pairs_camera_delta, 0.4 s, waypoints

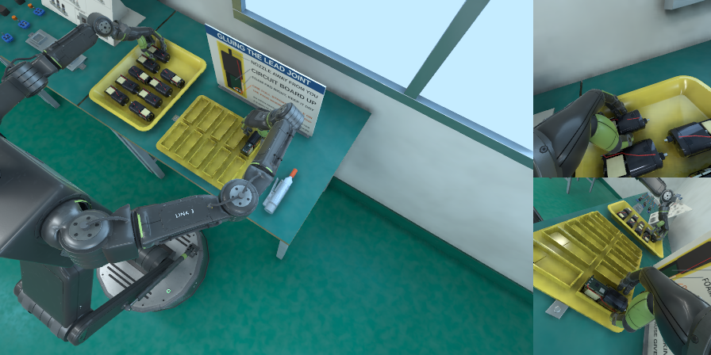R -37 -146 1080, -3 34 94, -84 -51 16, 43, tips 15 17 124, 24 75 126, 7 75 125, -10 42 57, -22 41 52. L -425 -489 1226, 36 54 77, -52 79 -31, 37, tips 15 -21 124, 24 -73 125, 6 -73 125, -10 -40 64, -21 -40 58. Base. Camera 1797, 0 -36 -93

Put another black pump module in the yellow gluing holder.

R: position x=-8 y=-17 z=-28 grip=+20 thumb thumb_x=+0 thumb_y=-10 thumb_z=+0 index index_x=+0 index_y=+11 index_z=+0 middle middle_x=+0 middle_y=+11 middle_z=+0 ring ring_x=+0 ring_y=-1 ring_z=+6 little little_x=+0 little_y=-1 little_z=+6 | L: position x=+1 y=-3 z=-7 rotation rx=+0.6 ry=+0.2 rz=+0.5 grip=-15 thumb thumb_x=+1 thumb_y=-21 thumb_z=-5 index index_x=-1 index_y=+11 index_z=-2 middle middle_x=-1 middle_y=+11 middle_z=-3 ring ring_x=+0 ring_y=+0 ring_z=-5 little little_x=+0 little_y=+0 little_z=-4 | base forward=+0 left=+0 turn_left=+0.0
